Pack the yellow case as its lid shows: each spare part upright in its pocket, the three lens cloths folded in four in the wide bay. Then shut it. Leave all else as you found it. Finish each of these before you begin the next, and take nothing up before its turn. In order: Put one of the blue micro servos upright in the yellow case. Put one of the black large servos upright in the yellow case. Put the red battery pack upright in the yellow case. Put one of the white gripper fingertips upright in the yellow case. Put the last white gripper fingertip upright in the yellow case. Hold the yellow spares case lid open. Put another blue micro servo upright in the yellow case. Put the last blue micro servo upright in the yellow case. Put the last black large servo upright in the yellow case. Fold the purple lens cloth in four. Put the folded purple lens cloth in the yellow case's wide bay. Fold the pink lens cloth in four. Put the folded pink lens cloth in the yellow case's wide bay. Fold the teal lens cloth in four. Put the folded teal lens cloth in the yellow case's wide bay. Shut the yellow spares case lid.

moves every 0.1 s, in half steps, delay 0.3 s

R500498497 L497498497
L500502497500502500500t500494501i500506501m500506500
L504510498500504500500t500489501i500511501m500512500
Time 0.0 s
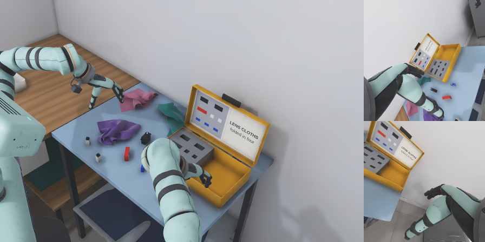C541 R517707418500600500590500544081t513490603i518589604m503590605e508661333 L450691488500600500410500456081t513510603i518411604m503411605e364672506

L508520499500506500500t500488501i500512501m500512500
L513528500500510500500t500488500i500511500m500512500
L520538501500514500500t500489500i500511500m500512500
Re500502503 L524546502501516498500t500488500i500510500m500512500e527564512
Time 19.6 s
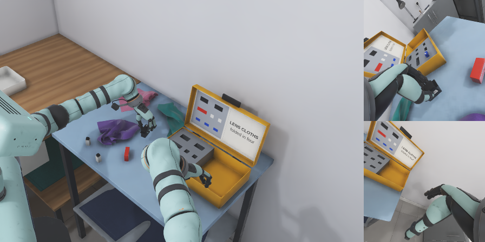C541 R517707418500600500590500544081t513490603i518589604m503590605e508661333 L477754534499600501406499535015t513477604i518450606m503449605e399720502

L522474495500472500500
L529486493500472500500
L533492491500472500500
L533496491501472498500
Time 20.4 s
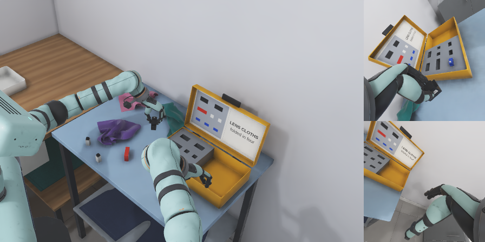C541 R517707418500600500590500544081t513490603i518589604m503590605e508661333 L489747533500600500400500494015t513477604i518450606m503449605e400717503

L533496491501472498500
L533496491501472498500
L533496491501472498500
L533496491503472500500
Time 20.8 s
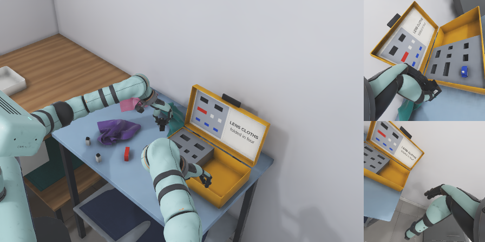C541 R517707418500600500590500544081t513490603i518589604m503590605e508661333 L496747532500600499403500475015t513477604i518450606m503449605e406717501

L533496491502472501500
L533494491500472500500
L533494491501472498500
L533496491503472500500
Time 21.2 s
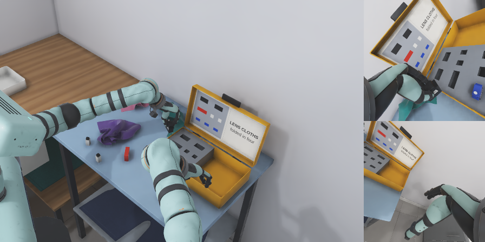C541 R517707418500600500590500544081t513490603i518589604m503590605e508661333 L504747530499600500411499454015t513477604i518450606m503449605e414716498

L533496491500472500500
L533496491500472500500
L530498491503474500500
L524504493503480500500
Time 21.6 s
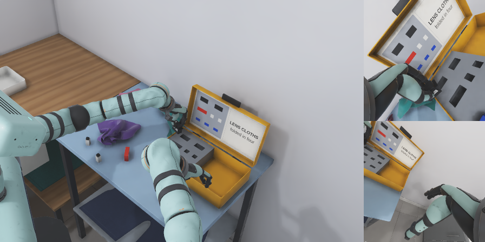C541 R517707418500600500590500544081t513490603i518589604m503590605e508661333 L512747529500600499423499436015t513477604i518450606m503449605e423714494

L515512494501486498500
L507520495
L500522497500498500500
L497520497
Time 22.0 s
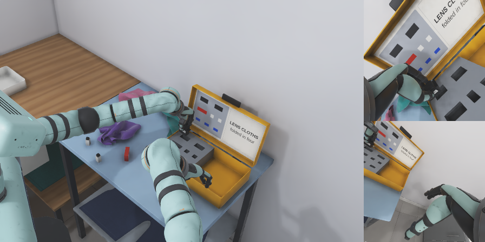C541 R517707418500600500590500544081t513490603i518589604m503590605e508661333 L518750528500600500435500424015t513477604i518450606m503449605e431712489

L497512497
hold
hold
hold
